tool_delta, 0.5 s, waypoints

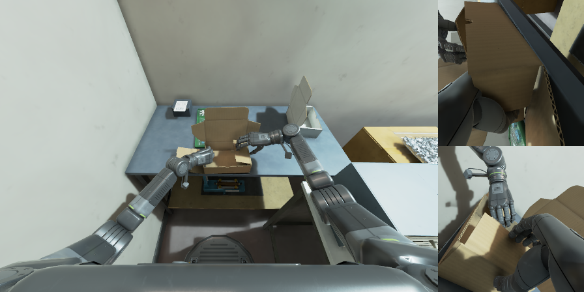R 130 577 453, -46 88 11, -89 -46 -1, 68, tips 15 6 124, 21 89 126, 4 88 125, -13 89 122, -27 90 109. L -71 635 469, -4 60 80, -100 0 -5, 0, tips 17 -44 121, 22 -57 125, 5 -56 124, -13 -56 123, -28 -55 109. Base. Head 0 50. Camera 664, 0 77 64, 100 0 0

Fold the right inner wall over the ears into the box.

R504491531535498494488t501511500i501493500m500496500r500496500l500496500 L506501504500498500501t502481490i499516493m500504498r500501500l501500500 B500500500
